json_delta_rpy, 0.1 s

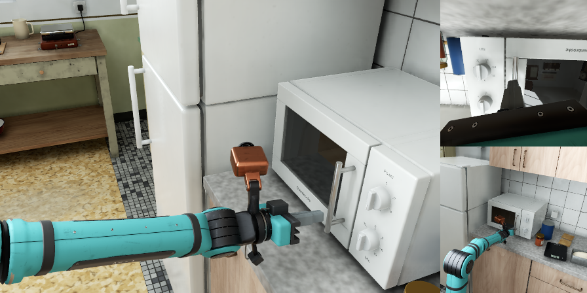R 910 -193 60, 93 -36 -9, 33 91 -26, 0. Camera 323 -563 607, 56 66 -49, 76 -65 0

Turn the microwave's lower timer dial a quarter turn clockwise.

{"arm": {"position": {"x": -7.9, "y": -14.2, "z": -2.0}}}
